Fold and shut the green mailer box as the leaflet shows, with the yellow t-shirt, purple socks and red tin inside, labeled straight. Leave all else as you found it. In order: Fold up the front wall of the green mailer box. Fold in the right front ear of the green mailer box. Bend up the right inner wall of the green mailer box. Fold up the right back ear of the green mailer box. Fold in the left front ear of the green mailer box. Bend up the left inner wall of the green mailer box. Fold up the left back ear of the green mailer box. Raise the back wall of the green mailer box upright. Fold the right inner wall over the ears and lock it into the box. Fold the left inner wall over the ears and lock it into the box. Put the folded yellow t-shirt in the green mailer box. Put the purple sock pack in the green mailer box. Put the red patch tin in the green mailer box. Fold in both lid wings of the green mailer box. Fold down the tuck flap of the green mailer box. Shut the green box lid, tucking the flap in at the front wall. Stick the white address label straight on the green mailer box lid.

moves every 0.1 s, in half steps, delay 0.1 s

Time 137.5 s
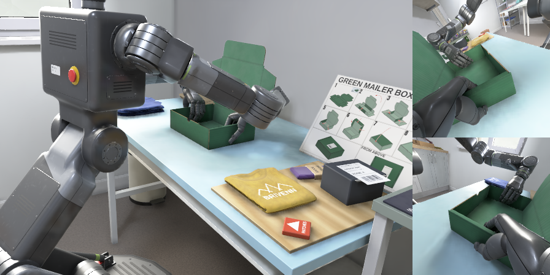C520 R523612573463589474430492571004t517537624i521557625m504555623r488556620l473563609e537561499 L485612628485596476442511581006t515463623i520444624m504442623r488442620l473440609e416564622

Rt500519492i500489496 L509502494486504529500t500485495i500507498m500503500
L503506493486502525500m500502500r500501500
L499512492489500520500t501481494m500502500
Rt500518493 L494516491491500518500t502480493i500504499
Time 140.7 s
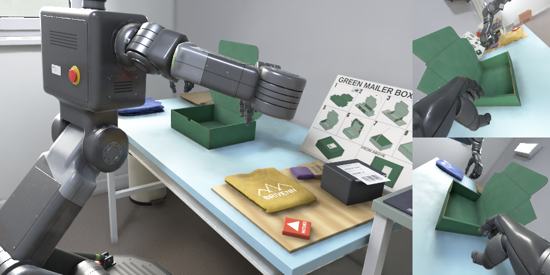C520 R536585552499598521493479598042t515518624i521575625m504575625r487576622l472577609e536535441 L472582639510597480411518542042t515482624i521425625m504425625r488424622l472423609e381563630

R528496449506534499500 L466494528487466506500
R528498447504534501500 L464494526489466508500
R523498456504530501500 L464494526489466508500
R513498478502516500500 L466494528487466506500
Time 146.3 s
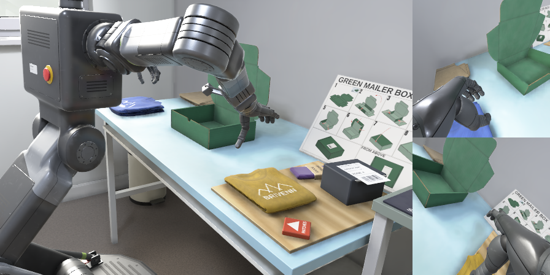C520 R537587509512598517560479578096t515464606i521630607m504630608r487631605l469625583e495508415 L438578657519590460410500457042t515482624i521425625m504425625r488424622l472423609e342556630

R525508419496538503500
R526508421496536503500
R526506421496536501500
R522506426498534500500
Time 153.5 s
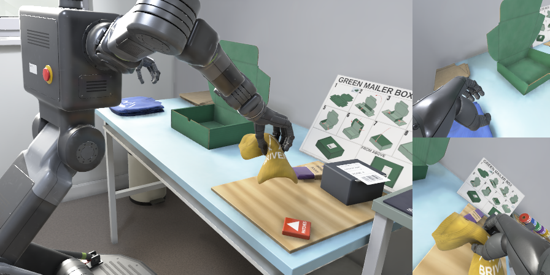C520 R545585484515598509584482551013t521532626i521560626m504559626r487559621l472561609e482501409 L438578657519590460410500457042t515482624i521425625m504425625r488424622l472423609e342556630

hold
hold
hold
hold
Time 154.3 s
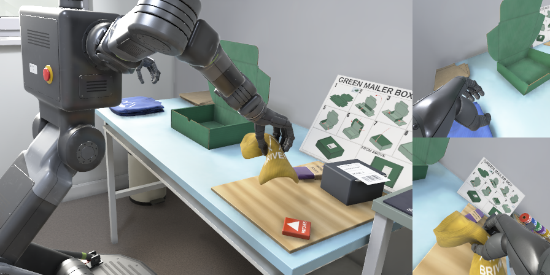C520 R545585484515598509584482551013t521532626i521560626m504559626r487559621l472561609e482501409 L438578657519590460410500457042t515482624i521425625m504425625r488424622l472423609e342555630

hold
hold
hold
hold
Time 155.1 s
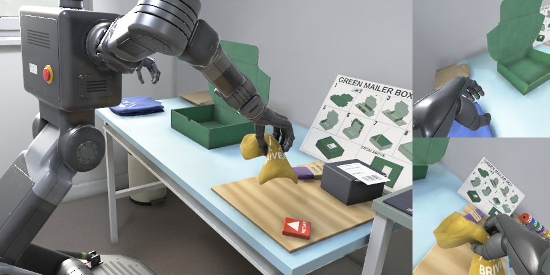C520 R545585484515598509584482551013t521532626i521560626m504559626r487559621l472561609e482501409 L438578657519590460410500457042t515482624i521425625m504425625r488424622l472423609e342555630

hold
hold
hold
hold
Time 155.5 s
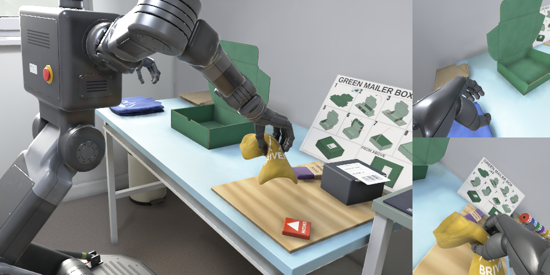C520 R545585484515598509584482551013t521532626i521560626m504559626r487559621l472561609e482501409 L438578657519590460410500457042t515482624i521425625m504425625r488424622l472423609e342555630

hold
R491498544500498500500
R483498586498496500500
R485498608498496500500
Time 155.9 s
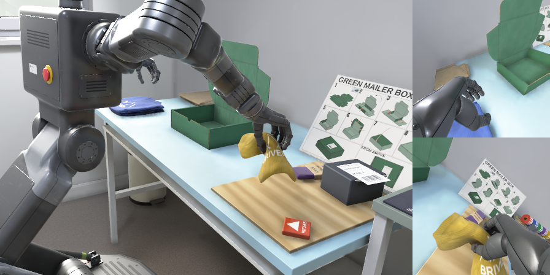C520 R543585492515598509583483553013t521532626i521560626m504559626r487559621l472561609e488505411 L438577657519590460410500457042t515482624i521425625m504425625r488424622l472423609e342555630

R489498609500496500500
R489496607500496502500
R485496606500496502500
R476498603500496500500
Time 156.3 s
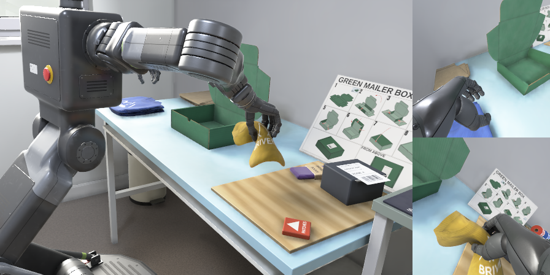C520 R540584515513599509582484555013t521532626i521560626m504559626r487559621l472561609e505519421 L439578657519590460410500457042t515482624i521425625m504425625r488424622l472423609e342555630

R469498600500496500500
R461496597500496500500
R456496594500496500500
R450496595500496500500e553558601
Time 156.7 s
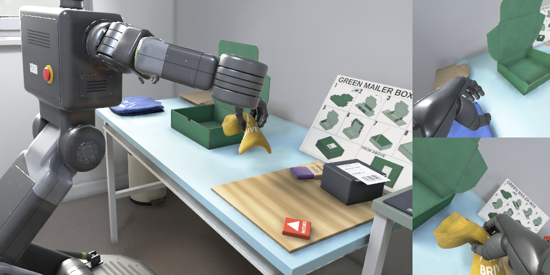C520 R532584536513599510580484557013t521532626i521560626m504559626r487559621l472561609e518534439 L439578657519590460410500457042t515482624i521425625m504425625r488424622l472423609e342555630

R452498593498496500500
R457498598498496500500
R463498599500496500500
R467496600500496500500
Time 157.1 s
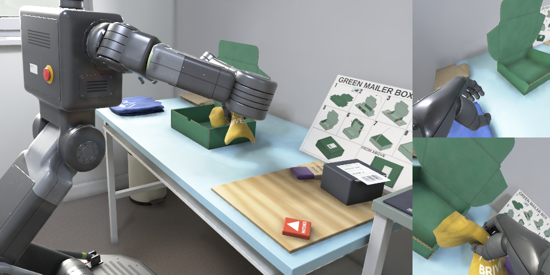C520 R523584557512599509579485560013t521532626i521560626m504559626r487559621l472561609e526545464 L439578658519590460410500457042t515482624i521425625m504425625r488424622l472423609e342556630

R469496598500496500500e510522612
R469496598500494500500
R469496598
R469498598500496502500
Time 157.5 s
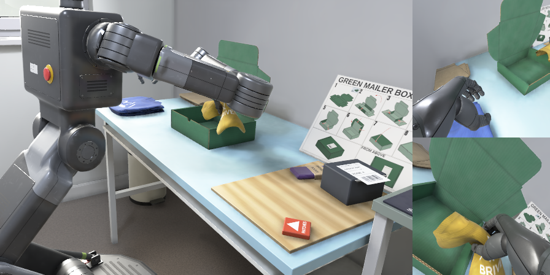C520 R516584579512599509577485562013t521532626i521560626m504559626r487559621l472561609e526549488 L438578658519590460410500457042t515482624i521425625m504425625r488424622l472423609e342555630

R471498598502496502500
R471502598500496502500e477502597
R472510594498496502500e474500589
R479540568497496505500e472512563
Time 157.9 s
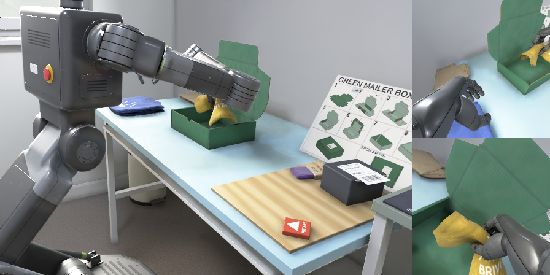C520 R510585600510599508575488565013t521532626i521560626m504559626r487559621l472561609e521551509 L438578658519590460410500457042t515482624i521425625m504425625r488424622l472423609e342556630

R487574543493498509500e473528537
R497598517490498514500e478536516
R503598504490500514500e481536505
R504570497
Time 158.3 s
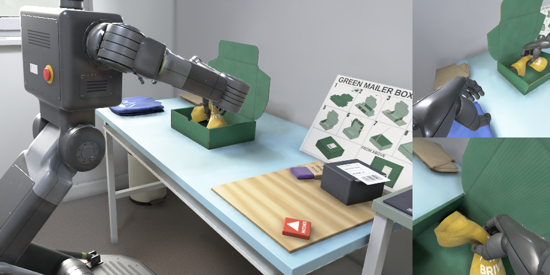C520 R508604606501600501575499566013t521532626i521560626m504559626r487559621l472561609e516557514 L439578658519590460410500457042t515482624i521425625m504425625r488424622l472423609e342556630

R499540496498500502500
R497524496
R500522498
R502514498
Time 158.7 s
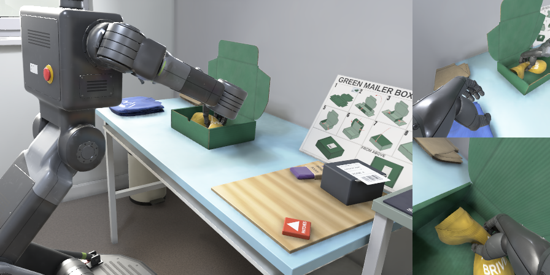C520 R508611606500600500575500566012t521532626i521560626m504559626r487559621l472561609e515560513 L438578658519590460410500457042t515482624i521425625m504425625r488424622l472423609e342555630

hold
hold
hold
hold
Rt499502499i499500500
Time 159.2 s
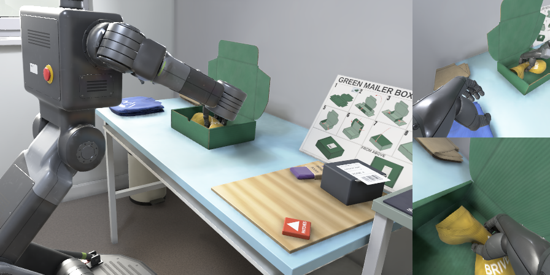C520 R508612606500600500575500566012t521532626i521560626m504559625r487559621l472561609e515560513 L438578658519590460410500457042t515482624i521425625m504425625r488424622l472423609e342556630

Rt498494501i500509502m500505501r500502501
Rt497478502i500523503m500516503r500512503l499506501
Rt496467500i500531501m500529503r500522504l499515502
Rt496467497i499527498m500539499r500537501l499528499
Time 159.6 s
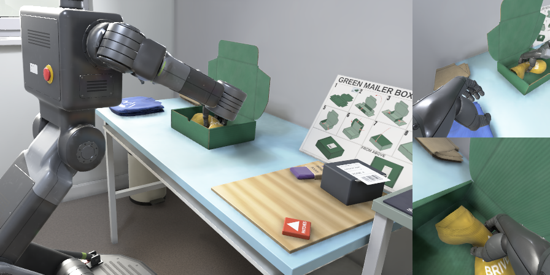C520 R508612606500600500575500566039t519519627i521576629m504569628r487566624l472564610e515560513 L438578658519590460410500457042t515482624i521425625m504425625r488424622l472423609e342556630

Rt497477496i500520496r500534498l500534493
Rt498486497i500514496l501526492
Rm500507498r500511497
Rl501505498
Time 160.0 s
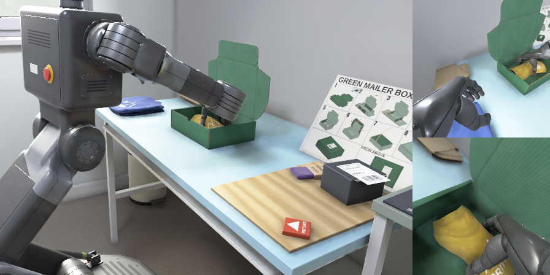C520 R508612606500600500575500566096t515488623i521601626m504604626r487604623l472602603e515561513 L438578658519590460410500457042t515482624i521425625m504425625r488424622l472423609e342556630

Rl500503499
R500486498
R500470498
R500442498504500497500
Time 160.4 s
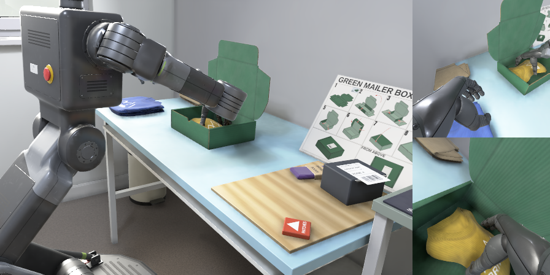C520 R508610606500600500575500566096t515488623i521602625m504606625r487607622l472604603e515560513 L438578658519590460410500457042t515482624i521425625m504425625r488424622l472423609e342556630

R497414496509500491500e518468499
R504400485512500486500e524462488
R513404468512500486500e528464471
R525430443510500488500e532474444
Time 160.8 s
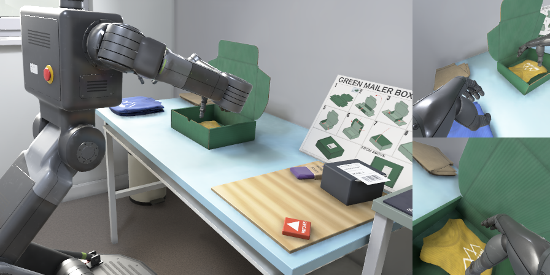C520 R509590603509599508575489565096t515488623i521602625m504606625r487607622l472603603e520553510 L438578658519590460410500457042t515482624i521425625m504425625r488424622l472423609e342555630

R540464421507498493500e533484418
R548488409503498495500e531490400
R552496405504498497500e523490391
R550498405504498497500e515486388
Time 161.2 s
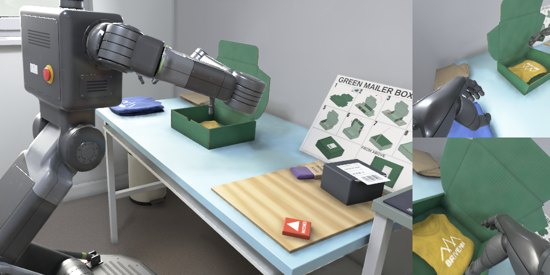C520 R519585586513598512573482566096t515488623i521602625m504606625r487607622l472603603e526550490 L439578658519590460410500457042t515482624i521425625m504425625r488424622l472423609e342556630

R550498405e508482387
R550496405502498498500e500476387
R551496403502498498500e493468382
R550496405503500495500
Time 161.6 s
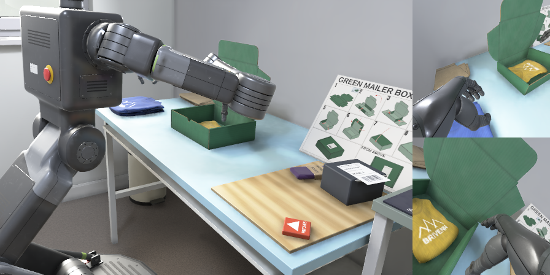C520 R530585566515598514572480566096t515488623i521602625m504606625r487607622l472603603e527544465 L438578658519590460410500457042t515482624i521425625m504425625r488424622l472423609e342556630

R550498405503500495500
R550498405504498497500
R550496407502498498500
R537496429502500498500
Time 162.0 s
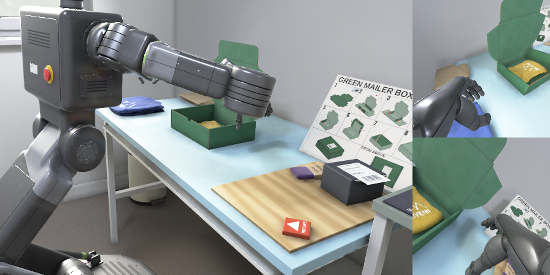C520 R541585546517597516571476567096t515488623i521602625m504606625r487607622l472603603e520536442 L439578657519590460410500457042t515482624i521425625m504425625r488424622l472423609e342556630

R515498467
hold
R500500502
Ri500501500m500499500l500499501
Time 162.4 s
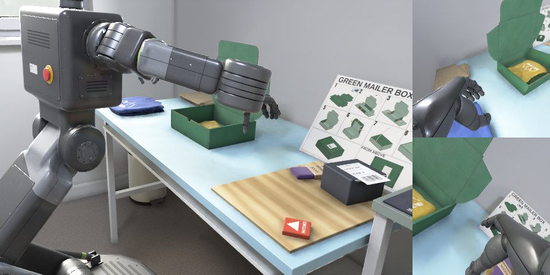C520 R543585542518597517571476566096t515488623i521602625m504606625r487607622l472603603e518533438 L438578657519590460410500457042t515482624i521425625m504425625r488424622l472423609e342556630

R515502490498490500500t500506501i500497500m500493500r500494500l500496502
R536504470498474500500t500511501m500489500r500489500
R552506457498464502500t500508501i500495500m500494500l500498501
R556504455498462502500t500505500i500496500m500495500
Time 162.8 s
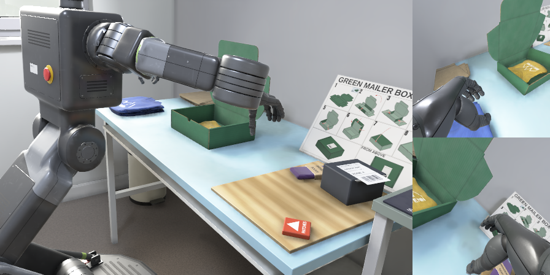C520 R549586537514597518560478577085t515497624i521598625m504597625r487597622l472599605e515529433 L438578657519590460410500457042t515482624i521425625m504425625r488424622l472423609e342556630

R554502459498464500500t500504500i500498500m500498500l500497502
R551502463498466500500t500509501i500496500m500497500
R545504466498468500500t500499500i500499500m500499500
R545504466498470500500t500497500
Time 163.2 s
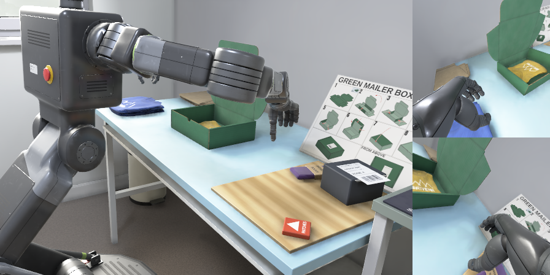C520 R560587529509598519539479590076t515503625i521594626m504594625r487596622l472596607e513527430 L439578657519590460410500457042t515482624i521425625m504425625r488424622l472423609e342556630

R545504464498468500500
R547504462498464500500
R551504462498462500500
R554504461498460500500
